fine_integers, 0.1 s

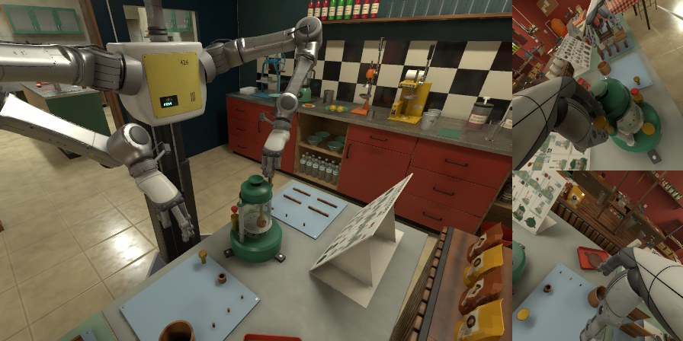R 494 -286 272, 0 0 -100, 100 1 0, 104, tips 9 -10 133, 25 112 135, 6 113 135, -11 43 72. L 522 78 286, 0 1 -100, -35 94 0, 19, tips 15 -31 134, 26 -67 135, 6 -66 135, -11 -46 60. Base. Camera 980 -505 700, -59 65 -48, 74 67 0
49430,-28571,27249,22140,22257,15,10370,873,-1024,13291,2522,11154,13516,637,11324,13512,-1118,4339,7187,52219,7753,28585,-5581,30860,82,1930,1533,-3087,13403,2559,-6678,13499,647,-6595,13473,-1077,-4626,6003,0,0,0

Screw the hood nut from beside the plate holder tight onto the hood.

49426,-28612,27250,22144,22264,27,10370,855,-1048,13338,2536,11266,13506,645,11329,13457,-1120,4339,7176,52241,7763,28507,1641,31327,-67,436,1133,-4687,12903,2450,-5992,13297,599,-5567,13027,-1075,-4611,6036,-6,6,0
